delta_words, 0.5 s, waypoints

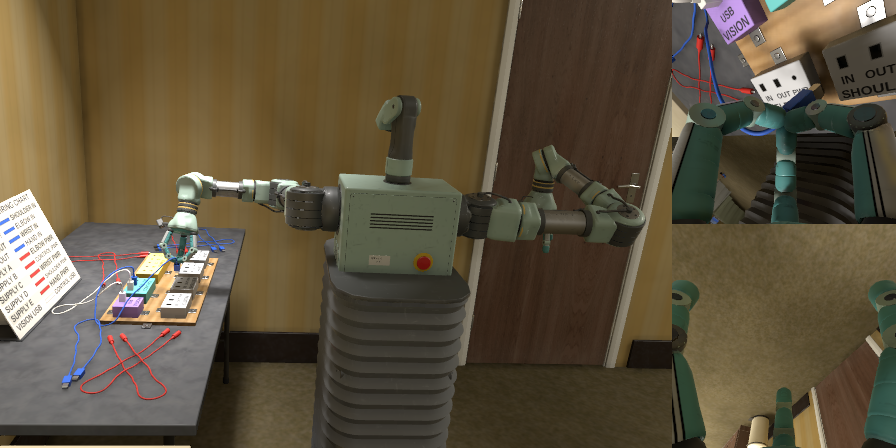R 622 446 1536, 0 100 0, -8 0 100, 142, tips 0 -82 147, 71 41 147, -71 41 147. L -433 581 1505, -8 88 -46, -13 45 88, 1, tips 0 8 130, 8 -2 133, -9 -3 133. Base. Camera 719, 2 27 96, 100 -7 0

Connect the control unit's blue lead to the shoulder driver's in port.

R right 0 L left 1 down 27 away 17 tipnear 1 ccw 3 tipleft 3 close 1t500496498i488504492m511504492 B500500500
